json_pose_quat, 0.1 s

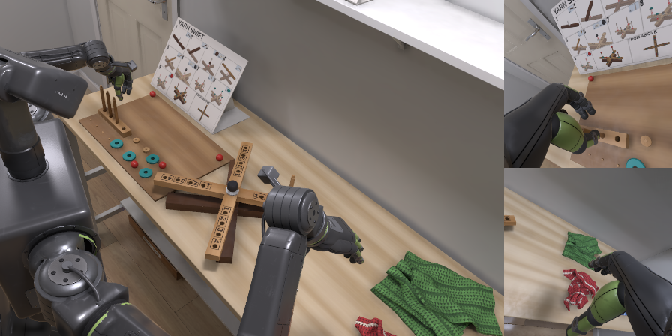R 458 -314 366, 0 0 -100, 100 0 0, 96, tips 15 -12 123, 21 106 124, 4 106 125, -13 107 122, -28 104 102. L 321 621 176, 0 0 -100, -63 -78 0, 25, tips 15 -27 124, 24 -67 126, 6 -67 125, -10 -40 66, -22 -39 59. Base. Camera 74 -659 1023, 39 63 -67, 89 -45 9
{"right": {"position": [0.458, -0.314, 0.366], "rotation": [0.001, -0.708, -0.707, 0.001], "gripper": 0.096, "thumb": [0.015, -0.012, 0.123], "index": [0.021, 0.106, 0.124], "middle": [0.004, 0.106, 0.125], "ring": [-0.013, 0.107, 0.122], "little": [-0.028, 0.104, 0.102]}, "left": {"position": [0.321, 0.621, 0.176], "rotation": [0.001, -0.942, 0.334, 0.001], "gripper": 0.025, "thumb": [0.015, -0.027, 0.124], "index": [0.024, -0.067, 0.126], "middle": [0.006, -0.067, 0.125], "ring": [-0.010, -0.040, 0.066], "little": [-0.022, -0.039, 0.059]}, "base": [0.000, 0.000, 0.000]}

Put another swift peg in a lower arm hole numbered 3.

{"left": {"position": [0.302, 0.655, 0.172], "rotation": [0.000, -0.952, 0.305, 0.001], "index": [0.024, -0.066, 0.125], "middle": [0.007, -0.067, 0.125], "little": [-0.021, -0.039, 0.059]}}
